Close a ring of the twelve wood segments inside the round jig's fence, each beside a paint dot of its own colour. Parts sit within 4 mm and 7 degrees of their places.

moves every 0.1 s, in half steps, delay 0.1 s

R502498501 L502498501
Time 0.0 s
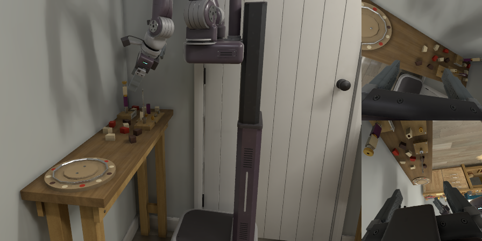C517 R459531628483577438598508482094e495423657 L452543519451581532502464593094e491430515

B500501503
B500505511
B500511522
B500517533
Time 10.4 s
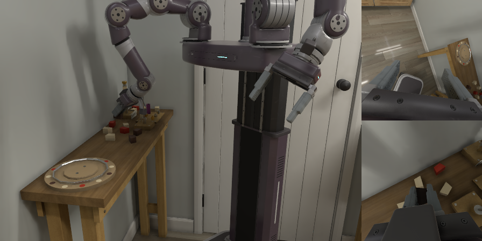C517 R423588568433566533544499590024e439485540 L549543419443581484431464563094e578430446

R500498419498460499500
R502500418500460500500
R502500418500460500500
R502498418497460501500
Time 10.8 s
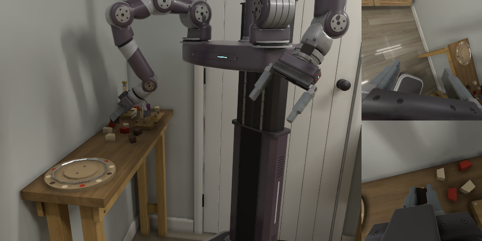C517 R423588552427567516520499598024e442485533 L549543419443581484431464563094e578430446

R501498418497460501500
R502498418500460500500
R502498418500460500500
R504498419498460499500
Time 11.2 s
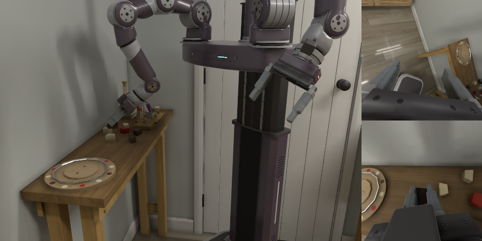C517 R424588535425567495492499600024e446485526 L549543419443581484431464563094e578430446

R504498419498460499500
R504498419498458499500
R504498419498458499500
R506498420500460500500
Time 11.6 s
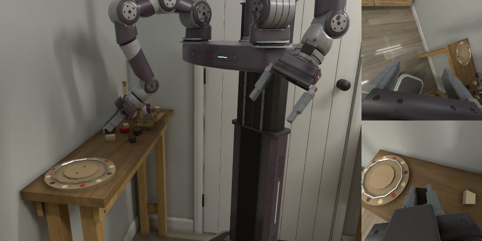C517 R424588517430567473464499593024e448483522 L549543419443581484431464563094e578430446

R506496420500460500500
R506496420498460499500
R507498423498460499500
R507498423500460500500
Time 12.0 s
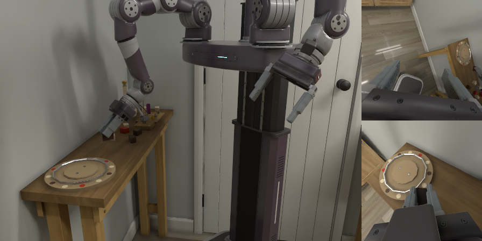C517 R426588500441567455439500579024e450481520 L549543419443581484431464563094e578430446

R507498423500460500500
R509502423500460500500
R508504425498462499500
R508508430498462499500
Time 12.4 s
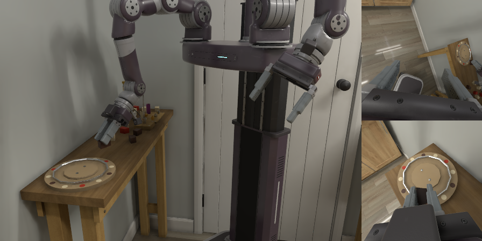C517 R427589481458567439417499556024e451481517 L549543419443581484431464563094e578430446

R508512436500462500500
R508518447500464500500
R507522459500464500500
R506522476500464500500
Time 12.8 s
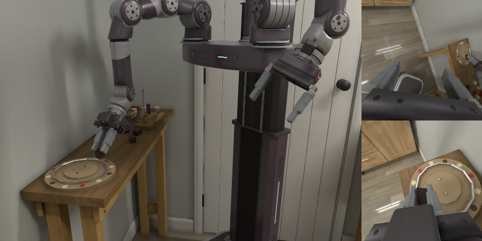C517 R429592469473567431407499536024e451484516 L549543419443581484431464563094e578430446

R504520491500468500500
R503510499498480499500
hold
R501498503500498500500
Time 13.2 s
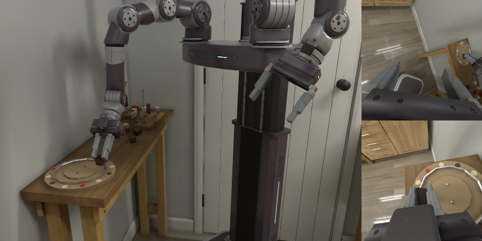C517 R430596467487567427402500518024e449489519 L549543419443581484431464563094e578430446

hold
hold
R495498496499502502500
R492502492
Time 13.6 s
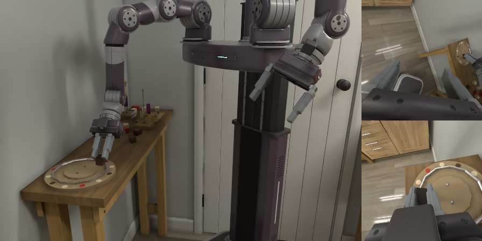C517 R430596467487567427402500517024e449489519 L549543419443581484431464563094e578430446

R493512495499502502500
R497522501
R500526504
R498526504
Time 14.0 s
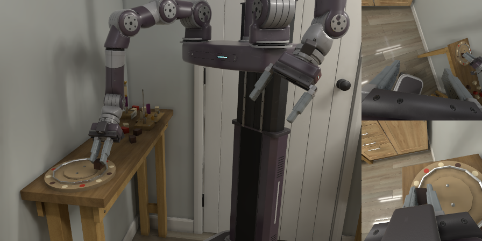C517 R429599465486567427402499518024e449492518 L549543419443581484431464563094e578430446

R499522502
R501514503
R501506503
hold
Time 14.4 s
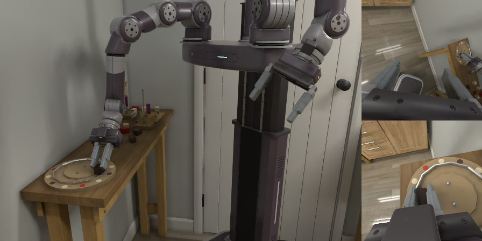C517 R429603465485566427402499518024e450497519 L549543419443581484431464563094e578430446

hold
hold
R501498503500500500510
R501498503500500500509
hold
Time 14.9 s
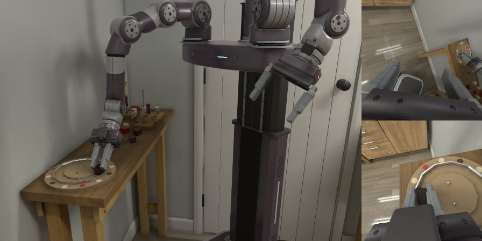C517 R429604465485567427402499519033e450498519 L549543419443581484431464563094e578430446

hold
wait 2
R501464503498500499517
R501428503497500501500
R499400502498500504500
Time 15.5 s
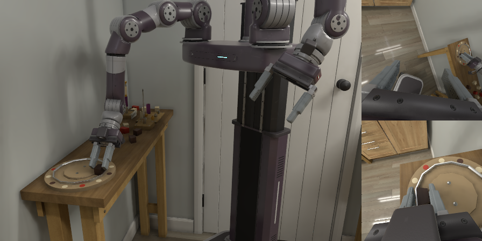C517 R429601466486566427402499519044e449495519 L549543419443581484431464563094e578430446

R500388500497502507500
R499382502494502508500
R498382506493502512500
R497384518493504517500
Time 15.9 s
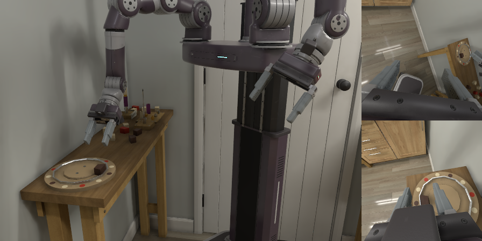C517 R428579466481564426402495520050e450474518 L549543419443581484431464563094e578430445

R498388534497504518500
R498404560504506515500
R497424584513508510500
R497450603520510504500
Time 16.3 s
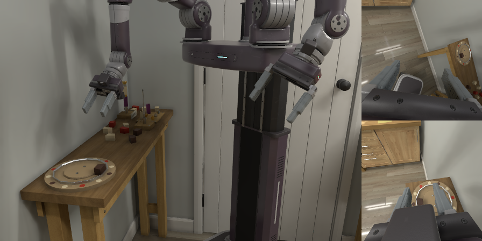C517 R428555475470562427405482524050e455448527 L549543419443581484431464563094e578430445

R498472617524512499500
R499490624528514497500
R501498624529514497500
R501502624532514496500
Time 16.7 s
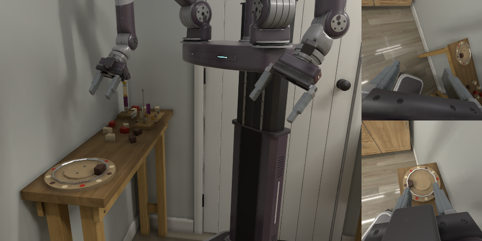C517 R427550496465572440407478528050e456439536 L549543419443581484431464563094e578430445

R500504626533514494500
R501504629532516492500
R501502629532516492500
R501502629532516492500
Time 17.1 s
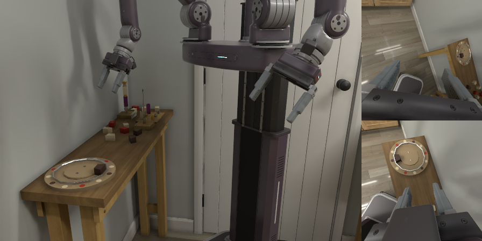C517 R427550522463584461409475532050e456433548 L549543419443581484431464563094e578430445

R502502627533516490500
R504502628533516490500
R505500626531516489500
R505500626529516488500
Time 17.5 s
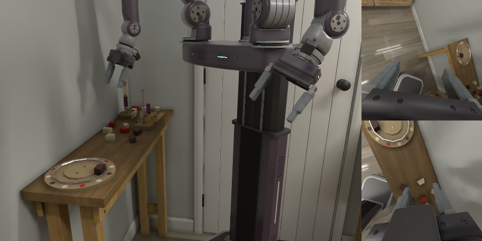C517 R428551549466593484411474537050e458429560 L549543419443581484431464563094e578430445

R503500625528514486500
R504500623519512482500
R506500618507510479500
R507500601502506481500
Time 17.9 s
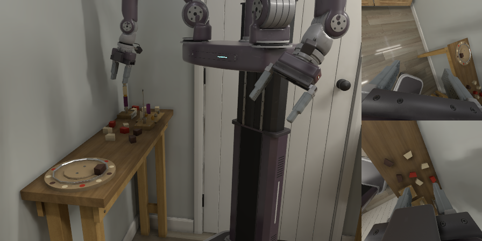C517 R429551577478597504412478542050e459428575 L549543419443581484431464563094e578430445

R507500586500504485500
R509502580499504487500
R509502591497504486500
R507500605497502486500
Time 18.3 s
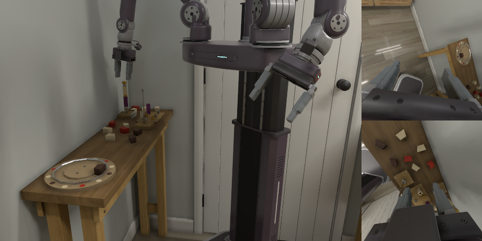C517 R429552592488599503411488544050e459429584 L549543419443581484431464563094e578430445

R505498615497502486500
R506500618498502488500
R503500619499502493500
R502500616500502496500
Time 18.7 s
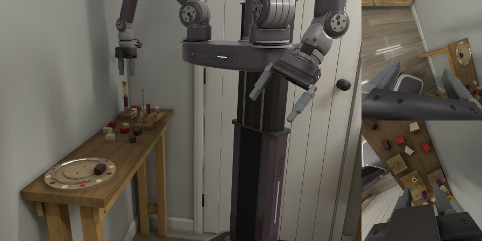C517 R430552615497600500411498545050e461433598 L549543419443581484431464563094e578430445

R502504616
R503512614
R504532608
R501552598
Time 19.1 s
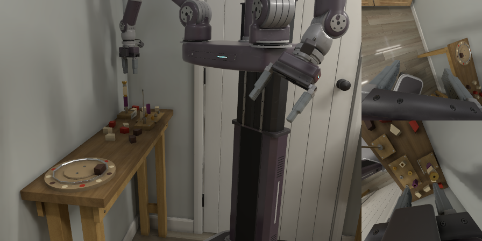C517 R430553639499600498411500546050e463441611 L549543420443581484431464563094e578430445

R501576579
R500594556
R501606533
R502610516
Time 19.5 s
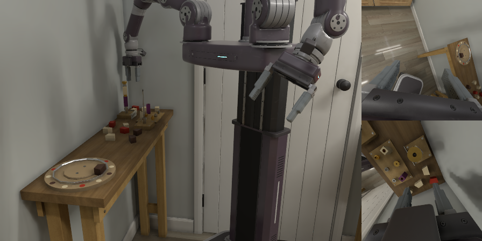C517 R430569656500600498411500546050e462459622 L549543420443581484431464563094e578430445

R502608505
R500600500
R500582500e493574506
R500560500e494552504 Le500500500
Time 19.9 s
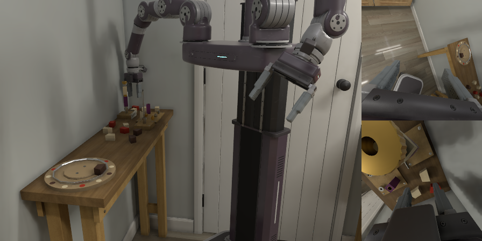C517 R430594658500600499411500546050e460484626 L549543420443581484431464563094e578430446

R501534498
R501512498
hold
hold
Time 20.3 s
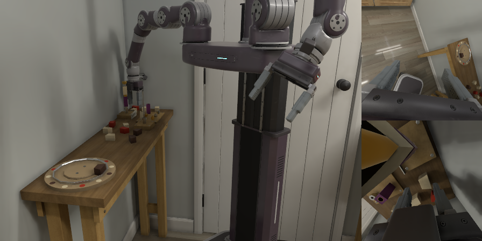C517 R430600658499600499411500546050e459487627 L549543420443581484431464563094e578430446

hold
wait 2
R502498496
hold
hold
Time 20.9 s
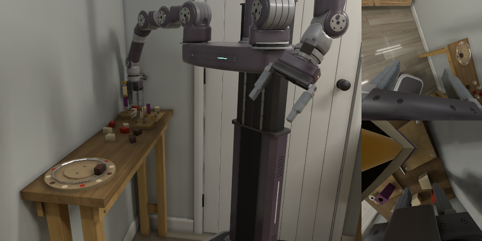C517 R430600658499600500411500546050e459487627 L549543420443581484431464563094e578430445

R501498498
hold
R499504497
R497518497500494500500
R495532496500492500500
R496536498500494500500
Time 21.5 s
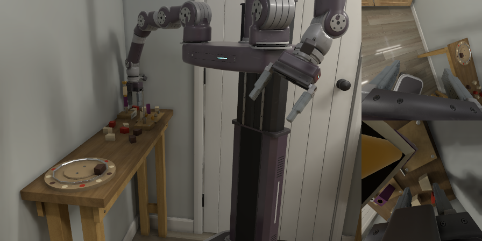C517 R430602658499600499410500544050e459489626 L549543420443581484431464563094e578430445

R498534499500496500500
R499524497
R501512498
R501504498
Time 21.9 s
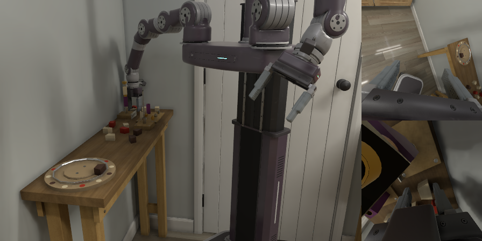C517 R429609657500600499409500541050e459498625 L549543420443581484431464563094e578430445

hold
hold
R500498500500500500460
R502498501500500500460
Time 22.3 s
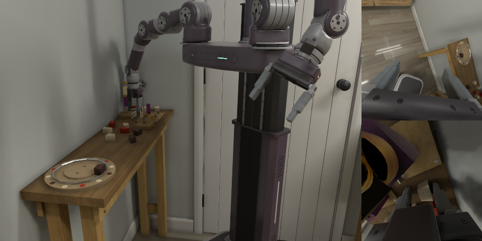C517 R429610657500600499409500542050e459499625 L549543420443581484431464563094e578430445

R503498499500500500470
hold
hold
hold
R501464498502502501500
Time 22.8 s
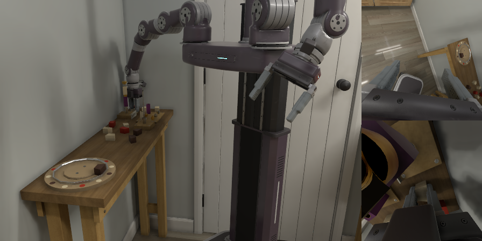C517 R429610657500600499409500541024e460499625 L549543420443581484431464563094e578430445

R500428500502504501500
R501400498500508500500
R503390497498510499500
R503384497499514497500
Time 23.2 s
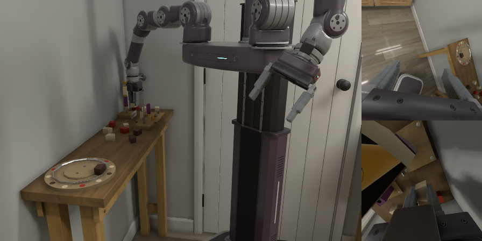C517 R429598658499600501410499544024e459485626 L549543420443581484431464563094e578430445

R502384496499518497500
R502384490498520499500
R503386477498520499500
R503394458498524499500
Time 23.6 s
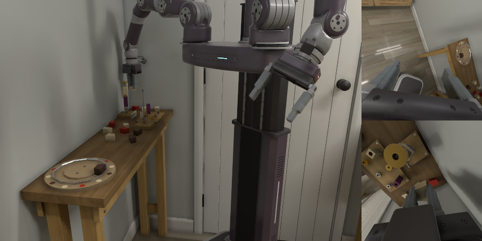C517 R429574657499600500416499555024e461463623 L549543420443581484431464563094e578430445

R502408435499526497500
R501428416499526497500
R502450399498528499500
R502470390498530499500
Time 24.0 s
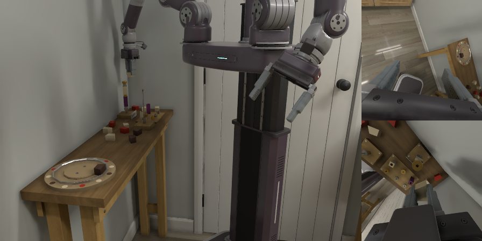C517 R429555645499600501428499569024e462444614 L549543420443581484431464563094e578430446

R501486385498532499500
R501494385498534499500
R501498385498534499500
R501498385497534501500
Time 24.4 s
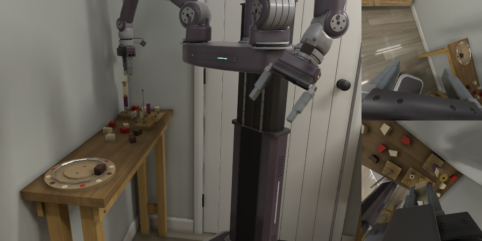C517 R430551622500600501446499584024e461434601 L549543419443581484431464563094e578430446

R502498383497536501500
R502498383498538499500
R501498385498538499500e483484432
R501498385497538501500e484488430
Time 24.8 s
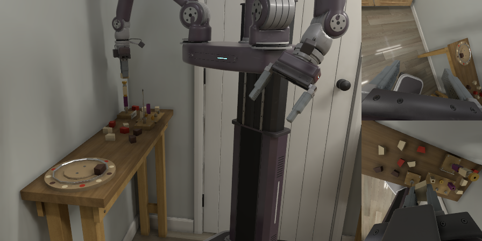C517 R430551598500600501470499595024e458430587 L549543419443581484431464563094e578430446

R501498385497538501500e490490428
R501500385498540499500e494496423
R501500385498540499500e496500424
R501498385497540501500e498500423
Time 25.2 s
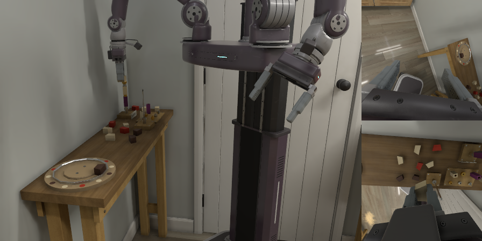C517 R430551571500600501501499600024e455428567 L549543419443581484431464563094e578430445

R501498385497540501500 Le500500504
R501500385497540501500
R499500384498538499500
R499498384498538499500
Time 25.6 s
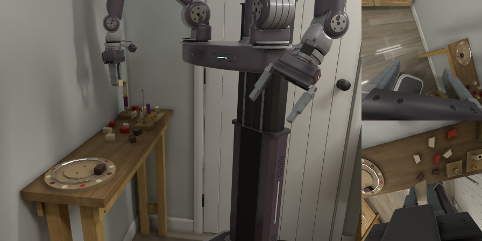C517 R430551549500600500526500596024e456429555 L549543419443581484431464563094e578430445

R499498384497538501500
R499498384497538501500
R501500385497536501500
R499500386497534501500
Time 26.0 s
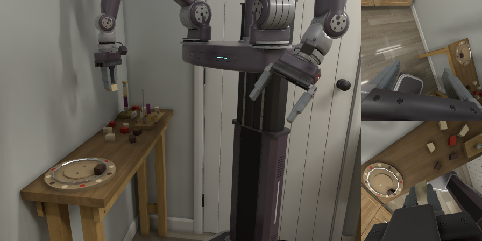C517 R430550525500600500552500585024e459431540 L549543419443581484431464563094e578430445

R499500386497534501500
R499508386497534501500
R500520389497532501500
R499540400497530501500
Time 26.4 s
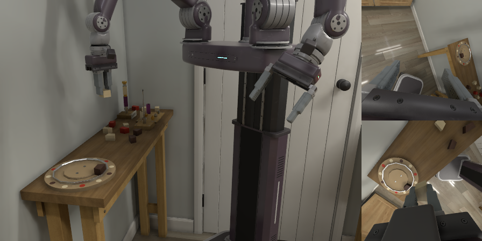C517 R429551500500600500571500570024e461437526 L549543419443581484431464563094e578430445

R499562410497528501500
R501584433497526501500
R500598454497524501500
R499608476497522501500
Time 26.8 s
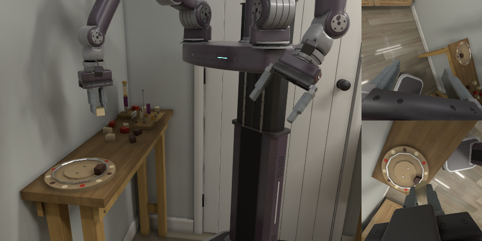C517 R429564481500600500584500554024e460453514 L549543419443581484431464563094e578430446

R499610491497520501500
R501606498497518501500
R502594501497516503500
R501574503497514501500
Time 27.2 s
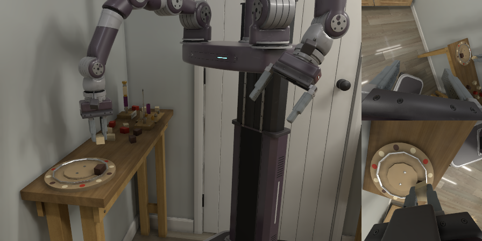C517 R429587478500600500591500540024e457473509 L549543419443581484431464563094e578430446

R501552503497512501500
R501528503
hold
hold
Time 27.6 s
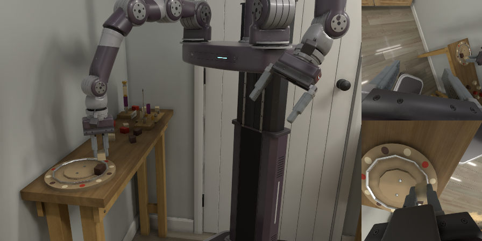C517 R429599478500600499594501533024e457484508 L549543419443581484431464563094e578430446

hold
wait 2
R500498504
R501498507
hold
